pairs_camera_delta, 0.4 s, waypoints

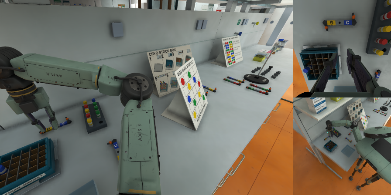R -381 107 450, 0 82 57, 84 -31 45, 28. Base. Camera 452, 0 -82 -57

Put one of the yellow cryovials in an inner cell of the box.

position x=+73 y=-70 z=+115 rotation rx=+0.2 ry=+2.4 rz=+1.6 | base forward=+0 left=+0 turn_left=+0.0
